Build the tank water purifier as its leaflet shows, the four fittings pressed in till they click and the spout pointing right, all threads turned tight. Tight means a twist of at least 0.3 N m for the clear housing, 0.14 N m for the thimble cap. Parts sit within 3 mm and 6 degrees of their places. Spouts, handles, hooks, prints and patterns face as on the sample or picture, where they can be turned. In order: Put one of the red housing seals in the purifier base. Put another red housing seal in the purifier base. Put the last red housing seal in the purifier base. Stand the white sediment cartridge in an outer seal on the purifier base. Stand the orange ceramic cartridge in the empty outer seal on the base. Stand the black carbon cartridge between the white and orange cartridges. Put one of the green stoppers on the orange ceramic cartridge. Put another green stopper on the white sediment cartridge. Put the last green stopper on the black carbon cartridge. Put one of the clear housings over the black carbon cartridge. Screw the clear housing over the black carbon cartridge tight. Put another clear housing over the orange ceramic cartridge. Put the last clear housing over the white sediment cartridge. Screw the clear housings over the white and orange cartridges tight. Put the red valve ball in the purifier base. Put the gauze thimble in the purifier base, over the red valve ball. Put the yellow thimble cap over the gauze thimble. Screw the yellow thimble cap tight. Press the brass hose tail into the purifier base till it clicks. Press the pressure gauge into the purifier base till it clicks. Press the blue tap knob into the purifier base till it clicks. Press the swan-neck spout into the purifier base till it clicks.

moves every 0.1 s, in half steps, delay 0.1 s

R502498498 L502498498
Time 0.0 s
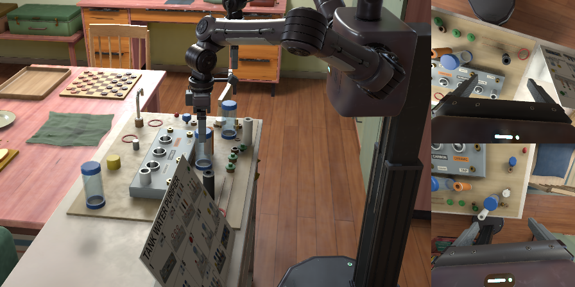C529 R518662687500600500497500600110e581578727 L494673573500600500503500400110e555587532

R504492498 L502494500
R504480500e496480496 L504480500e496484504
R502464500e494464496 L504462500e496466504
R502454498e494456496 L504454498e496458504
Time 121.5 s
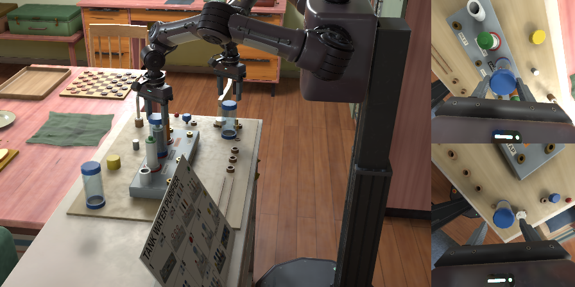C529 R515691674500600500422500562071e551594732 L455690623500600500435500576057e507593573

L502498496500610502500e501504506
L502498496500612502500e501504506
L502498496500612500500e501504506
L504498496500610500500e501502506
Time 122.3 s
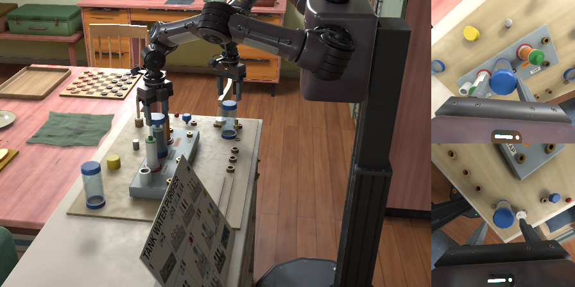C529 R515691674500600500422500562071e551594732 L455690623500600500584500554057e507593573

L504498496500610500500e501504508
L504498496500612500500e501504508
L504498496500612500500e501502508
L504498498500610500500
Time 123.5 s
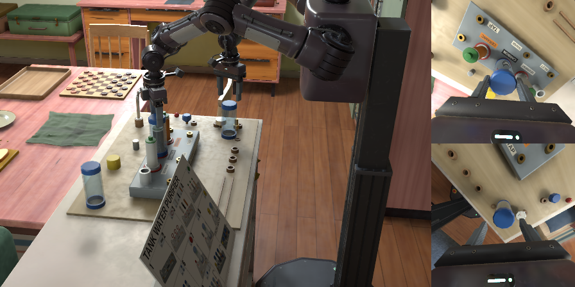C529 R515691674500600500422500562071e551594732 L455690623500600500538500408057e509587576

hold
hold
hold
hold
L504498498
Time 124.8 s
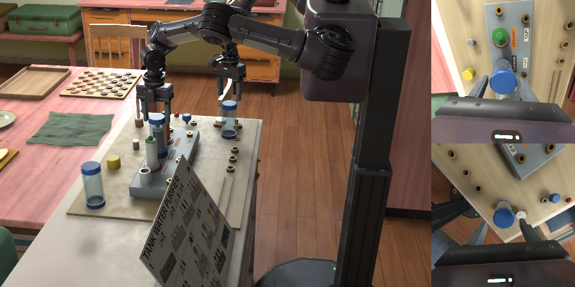C529 R515691674500600500422500562071e551594732 L455690623500600500600500492065e506595572

L502500496500388500500
L504500498500390500500
L504498498500390500500e498514504
L504498498500388500500e501502508
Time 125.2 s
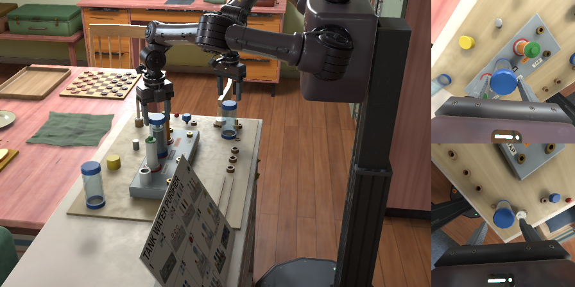C529 R515691674500600500422500562071e551594732 L455690623500600500571500570065e505600570

L504498498500388500500e501502508
L504498498500388500500e499510510
L502500498500388500500e501506508
L502500496500388500500e501502508
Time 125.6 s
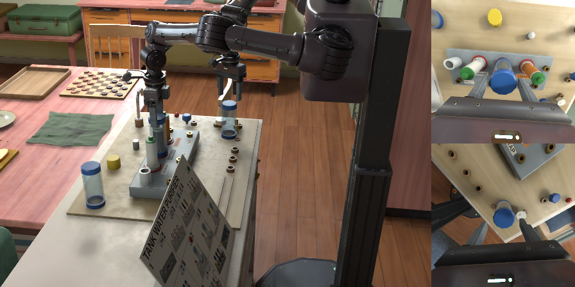C529 R515691674500600500422500562071e551594732 L455690623500600500493500600065e505600571

L504498498500388500500e500504504
L504498498500388500500e501504506
L504500498500388500500e501504508
L502498498500388500500e501504508
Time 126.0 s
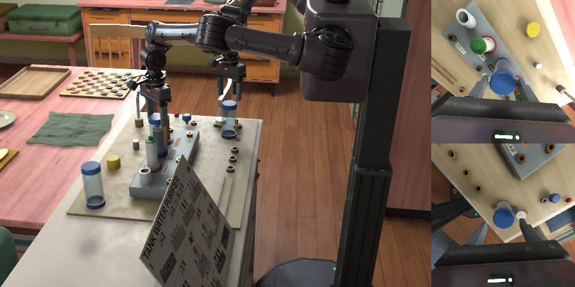C529 R515691674500600500422500562071e551594732 L455690623500600500420500560065e505600570

L504498498502388500500e499506508
L504498498502388500500e501500506
L504500496500388500500e501502510
L504498496500390498500e501506508
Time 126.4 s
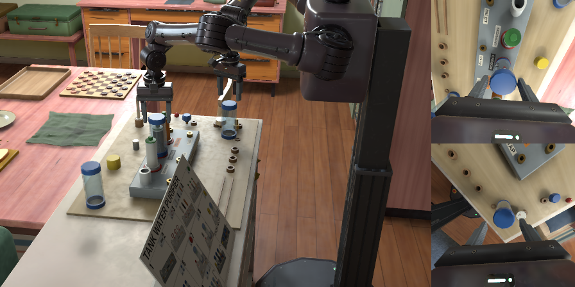C529 R515691674500600500422500562071e551594732 L455690623500600500405500469065e505600570

L502498498500388498500e501506508
L502498498500388500500e501504508
L504498498500390500500e501502508
L504498496500402500500e501504506
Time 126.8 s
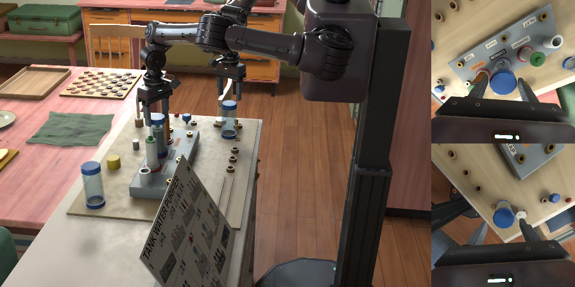C529 R515691674500600500422500562071e551594732 L455690623500600500452500412065e505600571

L504498496500422500497
L504500496500454500496
hold
hold
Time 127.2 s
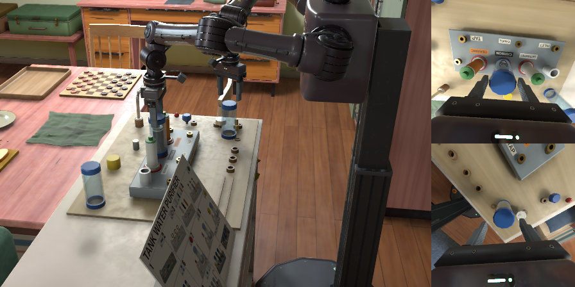C529 R515691674500600500422500562071e551594732 L455690623500600500488500401061e505601570

L502498498502500500497
hold
L504498498500500500497
hold
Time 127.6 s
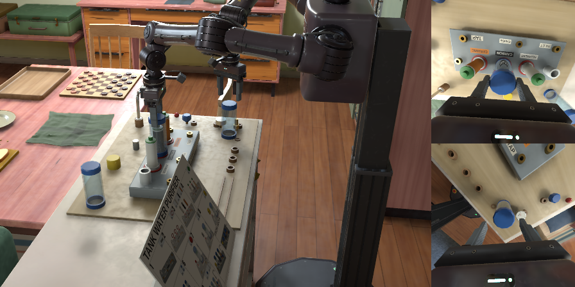C529 R515691674500600500422500562071e551594733 L455690623500600500488500401057e505601570

R502500498 L504498496500506500500
R502510498 L504498496500534500500
R502522498 L504498496500566502500e503484514
R502530498 L504498496500590502500
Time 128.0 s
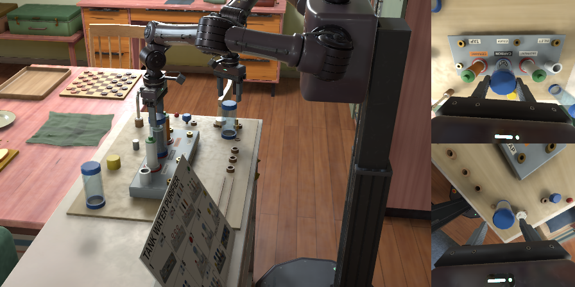C529 R515693674500600500422500562071e550595732 L455690623500600500463500407057e505599570

R502536498 L504498496500606500500
R502534498 L504498496498612500500
R502526498 L504498496500612502500
R502512498 L504498496500612502500
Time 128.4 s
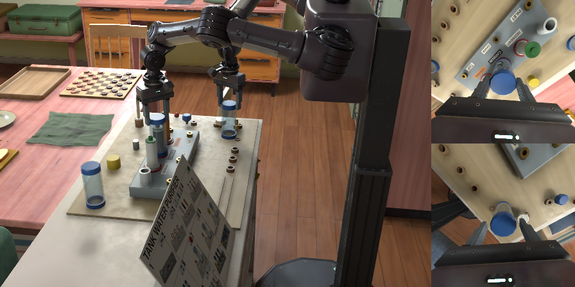C529 R514701674500600500422500562071e548599732 L455690623500600501406501465057e506594572

L504498496500612502500e503494512
L504498496500612502500e499506510
L502498496500612502500e499510508
L502498496500612502500e499510506
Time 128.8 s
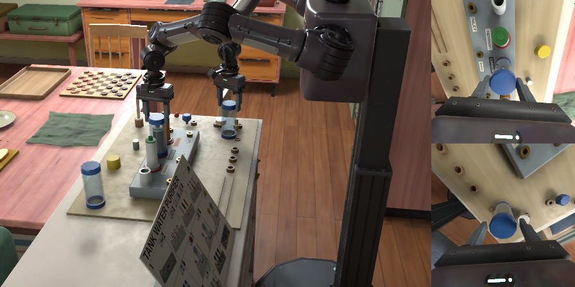C529 R514701674500600500422500562071e548599732 L455690623501600500412501548057e507593573

L502498496500614502500e501504506
L504498498500616502500e501504506
L504498498500616502500e501504506
R504498498 L508498497500616500500e501502508
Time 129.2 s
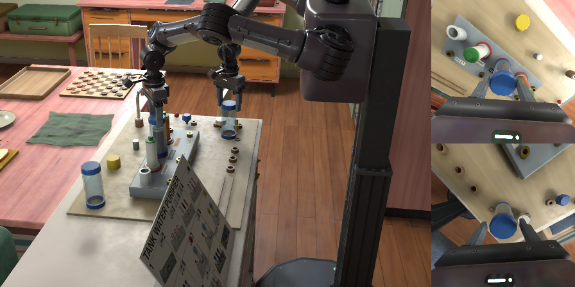C529 R514701674500600500422500562071e548599732 L455690623500600500478500598058e507594573

L508498497500618500500e501502506
L508500497502618500500e500502504
L506500496502618500500e501502506
R502500498502500500500 L504500496500620502500e499506508
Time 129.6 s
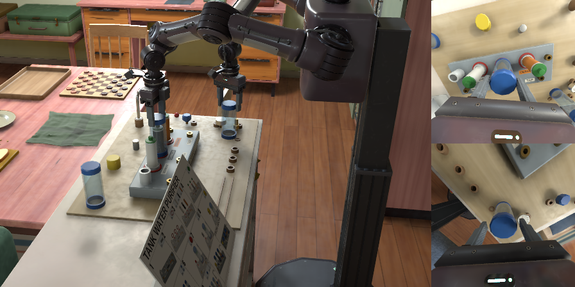C529 R515701674500600500422500562071e548599732 L455690623500600500559500581058e507593573

R500500498 L502500498500618502500e499508506
L502500498502618500500e499508506
L504500496500618500500e501504508
L504500496500620500500e501502510
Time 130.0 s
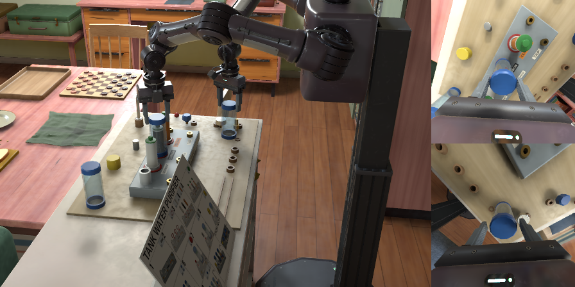C529 R515701674500600500422500562071e547599731 L455690624500600500600500508058e507593573

L503500494500616500500e499506508
L504498496500604500500
L504500498500586500500
L504500498500552500500
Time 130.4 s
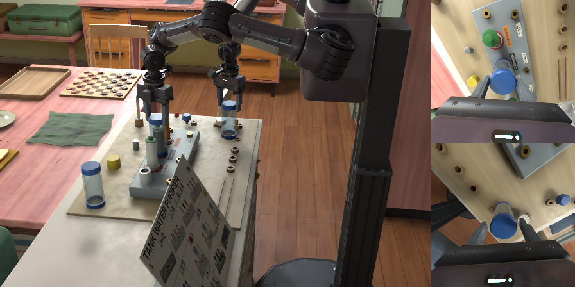C529 R514701674500600500422500562071e547599731 L455690623500600500579500439057e507592573

L506498499500522500500
hold
hold
R502498498500500500496 L506498499500506500509
hold
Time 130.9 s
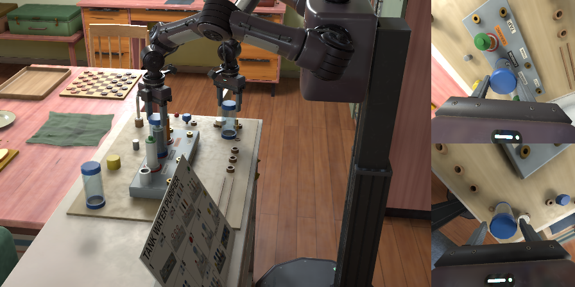C529 R514701674500600500422500562071e547599731 L455690623500600500574500433057e507591574

hold
hold
R504498498500500500496
L502498496
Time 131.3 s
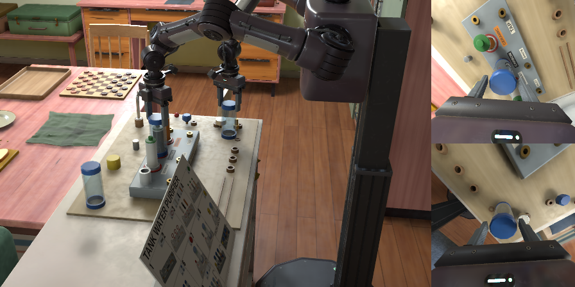C529 R515701674500600500422500562063e547599731 L455690623500600500573500431066e507591574

R502498498500500500496
hold
R502498498500500500496
hold
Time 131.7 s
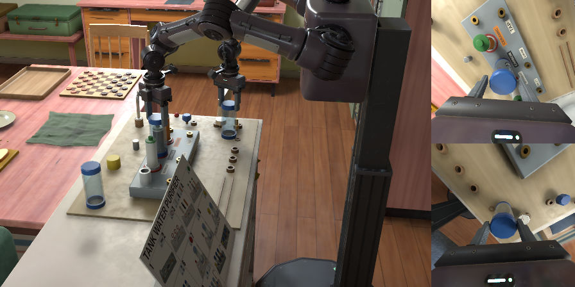C529 R515701674500600500422500562057e547599731 L455690623500600500572500431066e507591574

R502498498500500502496 L504498498
hold
R500488498500498500500 L504488498
R498468496500496500500 L502470498
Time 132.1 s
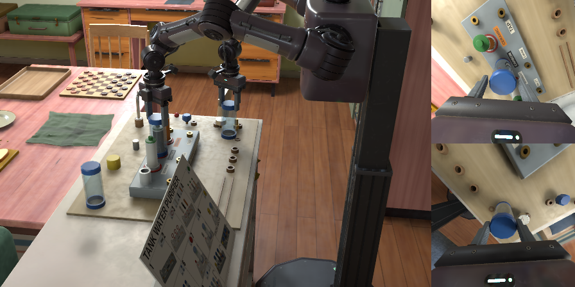C529 R514700674500600500421500562057e548599732 L455689623500600500572500431066e508591574

R487448489500480500500 L497456490500492502500
R470436480500456500500 L492450479502480504500
R455434472502436500500e475456464 L479460462503464506500
R445442467502426500500e468458455 L463484443505448510500
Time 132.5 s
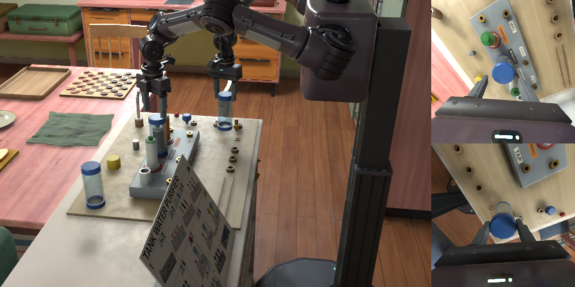C529 R508688671500600500406500535057e546591728 L452680619497600501582503443066e509586569

R441448467500422500500e470462452 L454502432507436511506
R441450467500422500500e474464454 L452508428509428509500
R443448469500422502500e476464450 L452508430511428511500
R445448471500420502500e478466448 L452508428511428511500
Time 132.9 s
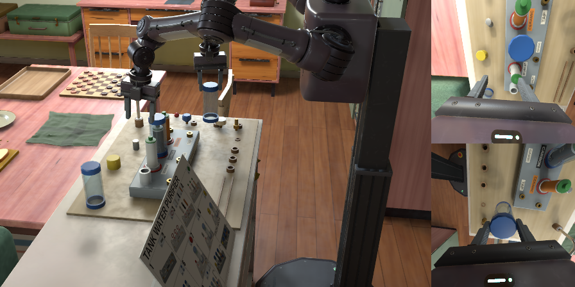C529 R494677664500600500403501476057e540583717 L441681604488599503599512493072e507590557

R445448471500420502500e477468444 L452508428513428511500
R445450469500420500500e479468438 L452508430517428511500
R443450469500420500500e480468433 L452508428519428510500
R443450469500422502500e484470431 L452508428519428508500
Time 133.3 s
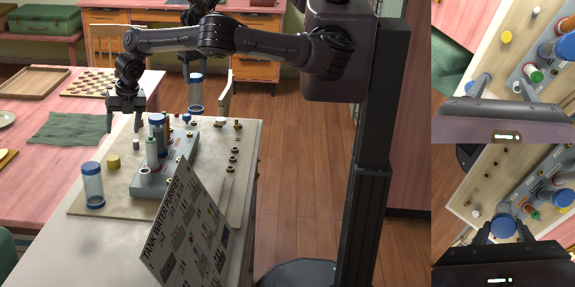C529 R482666657500600500435501424057e536575704 L429683588478597506586517548072e507596545

R443456471498422502500e484474427 L452508428521430508500
R445466473500420500500 L452508430523430508500
R445478473500420502500 L454506434523434508500
R445490471500420502500 L459506439523440508500
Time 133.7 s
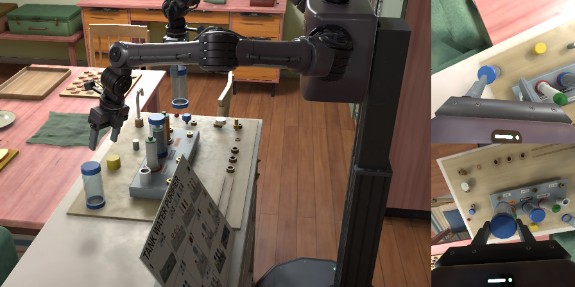C529 R468659650500600500490500400057e533570689 L418686572469595508548509587072e508603538

R452498474500430500500e474522430 L468510453519452506500
R462502481500444500500e475530444 L481520469512470503500
R475520490498460502500e475536468 L493518489506486501500
R490544499498478502500
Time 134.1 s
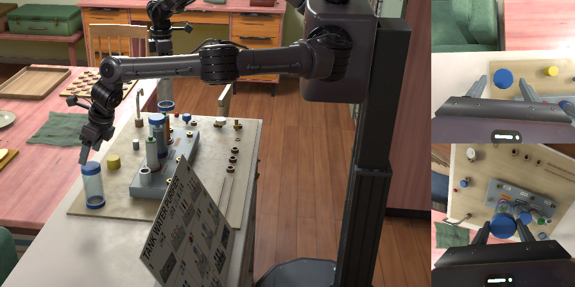C529 R459660645500600500534500406057e529575678 L412690564464593509524499597072e508608536

R500564502500492500500
R502574502500498500500e474554498
R504578502e472560500
R504576502
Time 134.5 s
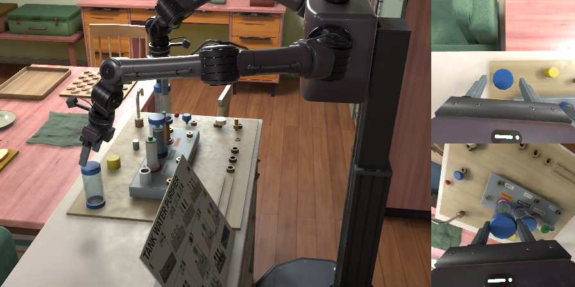C529 R458676645500600500537500407057e524585679 L412689565464593509524500597072e508608536

R502560502
R504534502
R506514501
R506508503
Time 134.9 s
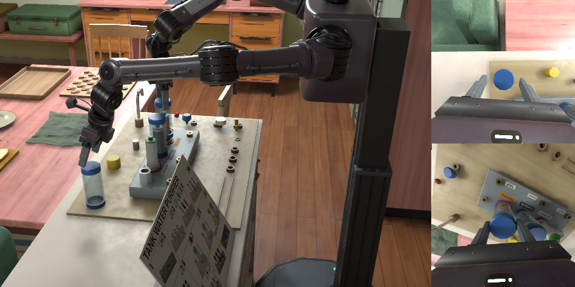C529 R458686645500600500537500407057e522590680 L412690565464593509524500597072e508608536

R504506504
hold
hold
hold
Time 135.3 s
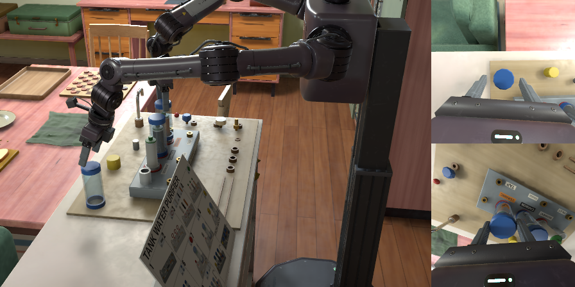C529 R458687645500600500537500407057e522591680 L412690565464593509524500597072e508608536

hold
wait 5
R506498505 L506496503
L506496505
hold
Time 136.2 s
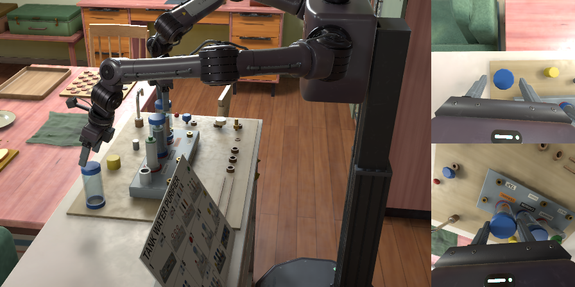C529 R458687645500600500537500407057e522590680 L412689565464593509524500597072e508607536

hold
hold
R504502502 L504510504500498502500
R504506502502500502500 L504522504
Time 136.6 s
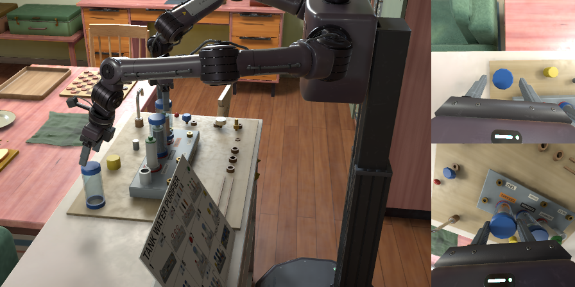C529 R458687645500600500537500407057e522591680 L412690565464593509524500597072e508608536

R502506504e494522495 L504532504
R504506504 L504536504
R504506504 L504534502
R504504502 L504526502
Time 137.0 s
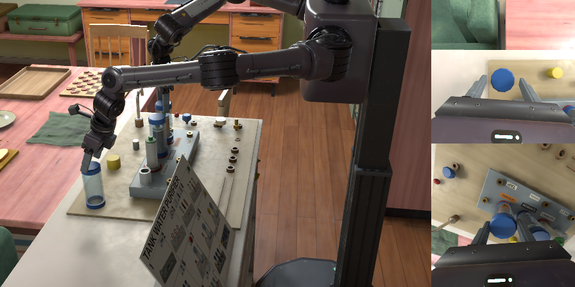C529 R458689645499600501537501407057e522593681 L412697566463593509523500597072e508612537

R506502501500500500500 L506512501
hold
hold
hold
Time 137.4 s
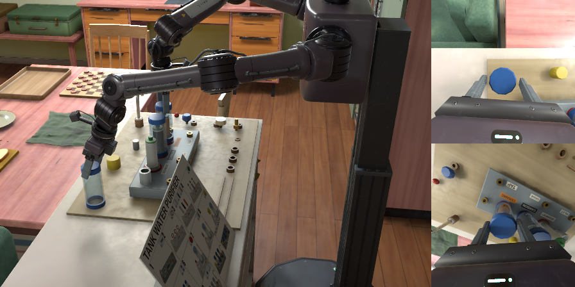C529 R458689645499600501537501407057e522593681 L412700566463593509523500597072e508613537

L504498502500500500496
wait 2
L504496502
L504496502498500500496
hold
